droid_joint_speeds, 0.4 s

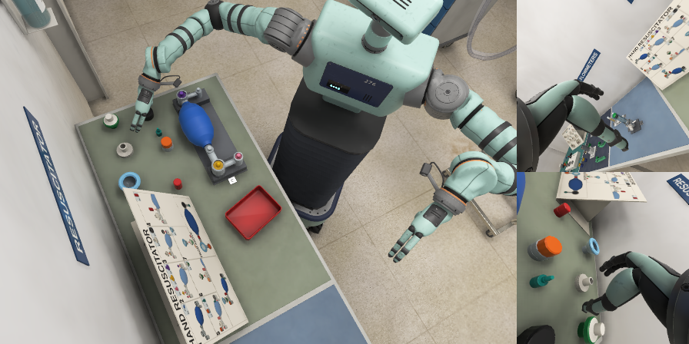R joints -24 56 37 111 80 -56 -10, 375 -573 99, 29 -29 -91, 95 23 23, 62, tips 13 2 104, 20 76 105, 5 77 105. L joints 74 81 -33 122 89 -80 61, 519 214 365, 42 -2 -91, -83 39 -39, 81, tips 13 10 103, 20 -89 104, 6 -89 105. Torso joints 237. Base. Camera 825 -78 1156, -39 -7 -92, -38 92 8

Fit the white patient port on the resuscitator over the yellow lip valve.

[0.52, -0.01, -0.34, -0.39, -0.37, 0.13, 0.19, 0.23, 0.000, 0.000, 0.000, 0.000, 0.000, 0.000, 0.000, 0.000, 0.000, 0.00, 0.01, 0.00, 0.01, 0.00, 0.00, 0.00, 0.00, 0.000, 0.000, 0.000, 0.000, 0.000, 0.000, 0.000, 0.000, 0.000, 0.000, 0.000, 0.000, 0.000]
